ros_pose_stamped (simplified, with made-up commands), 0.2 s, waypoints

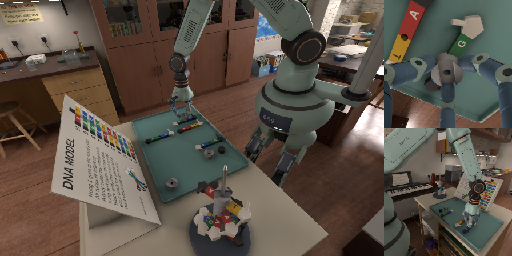R 307 -309 47, 0 1 -100, -23 -97 -1, 31, tips 0 -24 146, 20 11 147, -21 11 146. Base. Camera 754 290 520, -51 -62 -60, -75 66 -5
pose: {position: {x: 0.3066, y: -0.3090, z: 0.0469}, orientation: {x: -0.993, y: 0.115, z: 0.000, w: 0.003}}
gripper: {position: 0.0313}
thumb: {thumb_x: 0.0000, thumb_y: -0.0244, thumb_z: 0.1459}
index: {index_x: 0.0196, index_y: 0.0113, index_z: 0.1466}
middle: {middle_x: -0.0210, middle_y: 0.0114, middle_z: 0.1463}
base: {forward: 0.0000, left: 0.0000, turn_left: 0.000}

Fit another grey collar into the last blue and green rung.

pose: {position: {x: 0.3056, y: -0.3107, z: 0.0439}, orientation: {x: -0.993, y: 0.120, z: 0.000, w: 0.001}}
gripper: {position: 0.0164}
thumb: {thumb_x: 0.0000, thumb_y: -0.0204, thumb_z: 0.1444}
index: {index_x: 0.0150, index_y: 0.0081, index_z: 0.1448}
middle: {middle_x: -0.0160, middle_y: 0.0087, middle_z: 0.1444}
base: {forward: 0.0001, left: 0.0000, turn_left: 0.000}
